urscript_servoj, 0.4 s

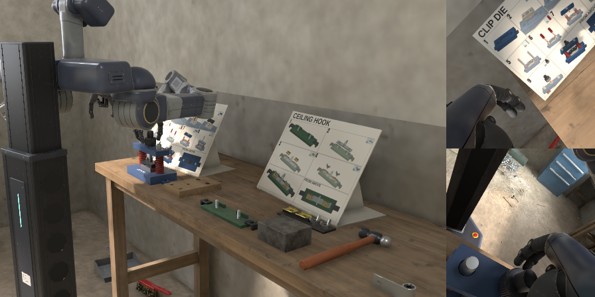R joints -9 89 -78 50 119 -102 -94, 411 111 152, 0 2 -100, -93 36 0, 48, tips 16 16 124, 24 78 125, 6 78 126, -10 40 66, -22 39 60. L joints 85 79 -58 86 93 -87 -26, 448 448 203, 0 0 -100, -91 42 0, 70, tips 15 -4 125, 24 -89 126, 7 -89 126, -10 -40 66, -22 -39 59. Torso joints 524. Base. Camera -814 -1274 526, 75 63 -22, 64 -77 0
servoj([-0.1545, 1.5479, -1.3581, 0.8742, 2.0709, -1.7878, -1.6466]) # right
rq_move(128) # right
set_thumb([0.016, 0.016, 0.124]) # right
set_index([0.024, 0.078, 0.125]) # right
set_middle([0.006, 0.078, 0.126]) # right
set_ring([-0.010, 0.040, 0.066]) # right
set_little([-0.022, 0.039, 0.060]) # right
servoj([1.4779, 1.3814, -1.0203, 1.5078, 1.6206, -1.5171, -0.4540]) # left
rq_move(68) # left
set_thumb([0.015, -0.004, 0.125]) # left
set_index([0.024, -0.089, 0.126]) # left
set_middle([0.007, -0.089, 0.126]) # left
set_ring([-0.010, -0.040, 0.066]) # left
set_little([-0.022, -0.039, 0.059]) # left
set_torso([0.524])
set_base([0.000, 0.000, 0.0000])

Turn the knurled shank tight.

servoj([-0.1569, 1.5457, -1.3598, 0.8710, 2.0673, -1.7847, -1.6476]) # right
rq_move(159) # right
set_thumb([0.015, 0.018, 0.124]) # right
set_index([0.024, 0.070, 0.125]) # right
set_middle([0.006, 0.069, 0.126]) # right
set_little([-0.021, 0.039, 0.059]) # right
rq_move(67) # left
set_index([0.024, -0.090, 0.125]) # left
set_little([-0.021, -0.040, 0.059]) # left
set_base([0.000, 0.000, -0.0001])
